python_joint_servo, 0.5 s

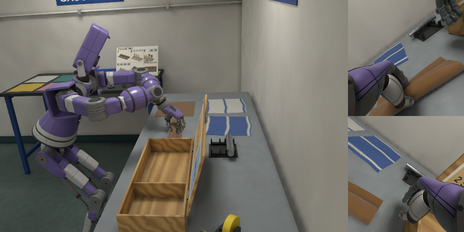R joints 127 46 -91 87 -108 69 -135, 636 -214 964, -9 0 -100, 100 0 -9, 22, tips 15 28 124, 21 65 125, 4 65 126, -13 66 122. L joints 121 19 -97 91 54 -73 79, 601 -13 897, 0 -1 -100, -100 2 0, 27, tips 15 -23 125, 21 -65 127, 4 -64 126, -13 -61 121. Torso joints 367. Base. Camera 832 -1696 1628, -12 92 -37, 99 11 -6
right.servo_j([2.209, 0.801, -1.595, 1.519, -1.885, 1.211, -2.359])
right.gripper.move(0.022)
right.move_thumb(0.015, 0.028, 0.124)
right.move_index(0.021, 0.065, 0.125)
right.move_middle(0.004, 0.065, 0.126)
right.move_ring(-0.013, 0.066, 0.122)
left.servo_j([2.118, 0.336, -1.695, 1.590, 0.945, -1.266, 1.373])
left.gripper.move(0.027)
left.move_thumb(0.015, -0.023, 0.125)
left.move_index(0.021, -0.065, 0.127)
left.move_middle(0.004, -0.064, 0.126)
left.move_ring(-0.013, -0.061, 0.121)
torso.move(0.367)
base.move(0.000, 0.000, 0.000)

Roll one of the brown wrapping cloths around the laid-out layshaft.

right.servo_j([2.207, 0.801, -1.595, 1.518, -1.885, 1.209, -2.359])
right.move_thumb(0.015, 0.027, 0.124)
right.move_ring(-0.013, 0.066, 0.121)
left.servo_j([2.117, 0.299, -1.659, 1.469, 1.204, -1.329, 1.221])
left.gripper.move(0.012)
left.move_thumb(0.015, -0.035, 0.122)
left.move_index(0.021, -0.056, 0.124)
left.move_middle(0.004, -0.059, 0.125)
left.move_ring(-0.013, -0.060, 0.121)
